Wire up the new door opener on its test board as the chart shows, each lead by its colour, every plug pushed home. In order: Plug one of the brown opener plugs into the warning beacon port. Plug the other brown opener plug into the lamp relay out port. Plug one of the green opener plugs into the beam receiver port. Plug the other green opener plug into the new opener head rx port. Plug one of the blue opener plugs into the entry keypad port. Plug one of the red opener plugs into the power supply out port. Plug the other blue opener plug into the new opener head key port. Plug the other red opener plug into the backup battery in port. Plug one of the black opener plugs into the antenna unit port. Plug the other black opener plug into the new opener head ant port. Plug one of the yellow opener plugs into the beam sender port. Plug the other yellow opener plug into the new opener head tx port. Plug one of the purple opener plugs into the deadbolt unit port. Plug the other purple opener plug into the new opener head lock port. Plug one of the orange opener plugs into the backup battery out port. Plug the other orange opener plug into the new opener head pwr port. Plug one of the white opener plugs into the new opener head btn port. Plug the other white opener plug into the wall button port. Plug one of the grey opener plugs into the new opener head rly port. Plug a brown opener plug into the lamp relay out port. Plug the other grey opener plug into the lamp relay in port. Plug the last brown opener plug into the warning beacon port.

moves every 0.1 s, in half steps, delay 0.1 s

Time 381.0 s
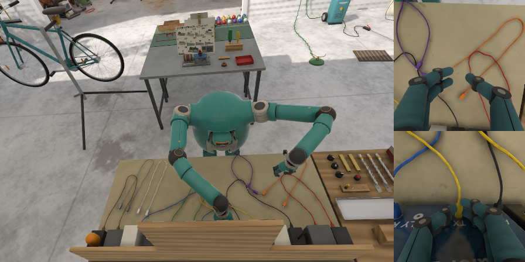C548 R507782337506599492600495508005t500488645i512509647m488511647e455713398 L590762398496597522600505499022t500520645i512481646m488481646e642699439

R500500502
R500500504t500514493i500490495m500488494
Rt500502498i500501498m500499498
Rt500493500i500509500m500507499e504494500
Rt500492500i500510500m500507499
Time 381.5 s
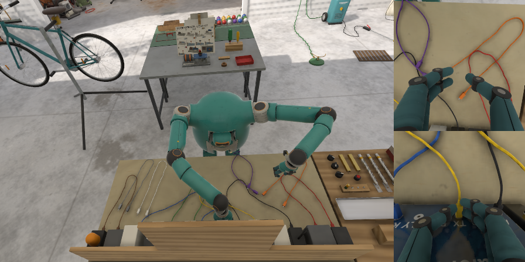C548 R507782338506599490600495507008t500487645i512511646m488513647e453712398 L590762397496597523600505499022t500520645i512481646m488481646e642699439

Rt500492501i500509501m500507500
Rt500496501i500504501m500504501
Rt500499500i500501500m500501500
hold
Rm500499500
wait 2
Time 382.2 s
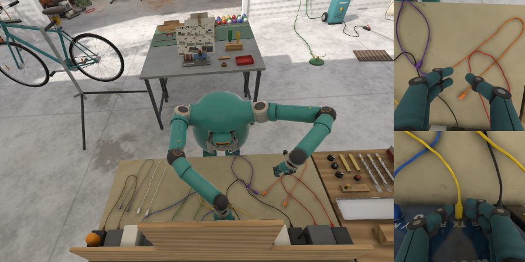C548 R507782338506599490600495508022t500480645i512519646m488519647e453712398 L590762397496597523600505499022t500520645i512481646m488481646e642699439

R500480506
R500462514
R501456536
R499462562504500500500
R494462586510502500500e452456513
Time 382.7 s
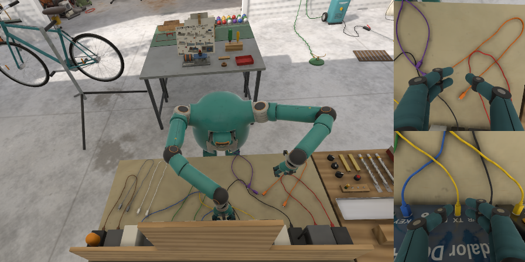C548 R507774346506599491600495508022t500480645i512519646m488519647e447705399 L590762397496597523600505499022t500520645i512481646m488481646e642699439

R488466600518504502500e452456517
R482470606524506501500
R478472609528508501500
R478470601528508501500
R480474592528506501500e466484515
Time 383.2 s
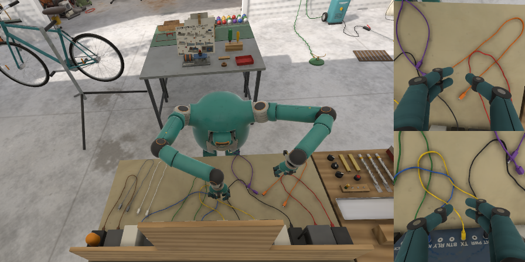C548 R503765375505599510600495500022t500480645i512519646m488519647e434697403 L590762397496597523600505499022t500520645i512481646m488481646e642699439

R486482572522506500500e472488513
R491488550516504500500e482494508
R495494528510502500500
hold
hold
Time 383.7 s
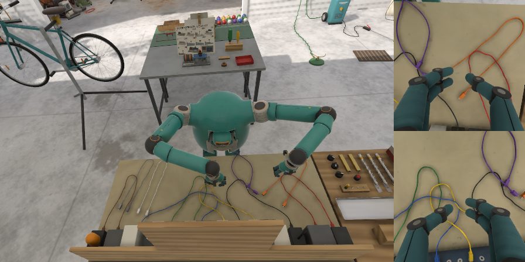C548 R500762387506597522600495497022t500480645i512519646m488519647e429695406 L590762397496597523600505499022t500520645i512481646m488481646e642699439

hold
hold
B500501500
B500507500
B500516500
B500524500
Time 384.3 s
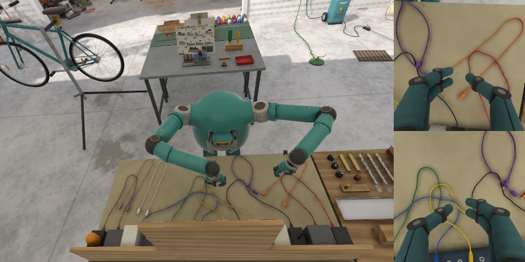C548 R501762387506597522600494497022t500480645i512519646m488519647e432695406 L592762397496597523600504499022t500520645i512481646m488481646e645699439

B500528500
B501530500
B501529500
B500525499
B500518499
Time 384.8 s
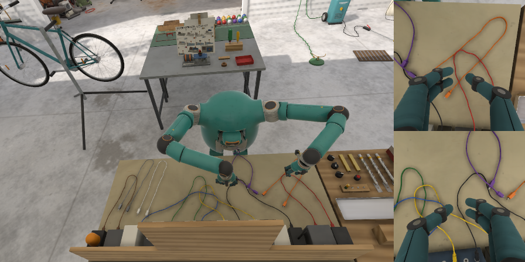C548 R518762386506597522600495497022t500480645i512519646m488519647e448695405 L608762396496597523600505499022t500520645i512481646m488481646e661699439

B500511500
hold
hold
R518510502496484500500 B500500500
R542520503490468500500
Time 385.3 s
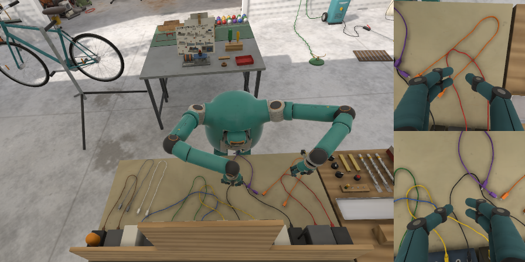C548 R522762386506597522600495498022t500480645i512519646m488519647e453695404 L612762396496597523600505499022t500520645i512481646m488481646e664699439

R562526505486456498500
R570530506484446496500
R570536506484442494500e564514484
R572538506484442492500e562516487
R572540506486444490500e556524489
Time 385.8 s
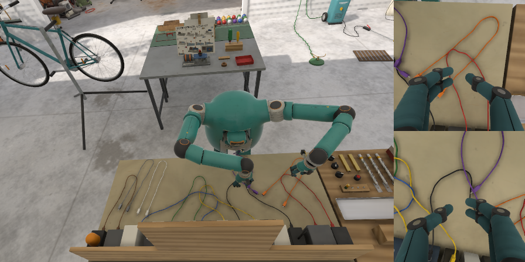C548 R540771387501600510589495545022t500480645i512519646m488519647e469700400 L612762396496597523600505499022t500520645i512481646m488481646e664699439

R568540506488446490500e548530491
R556534503488454490500e538524495
R542530503492468492500
R522516501496484494500
hold
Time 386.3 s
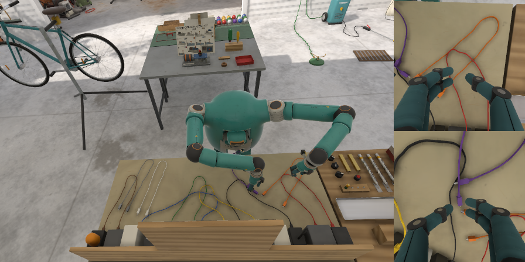C548 R555780388506600502563495578022t500480645i512519646m488519647e479706398 L612762396496597523600505499022t500520645i512481646m488481646e664699439

R498498500500498500500
hold
R500500500
hold
hold
R518506486
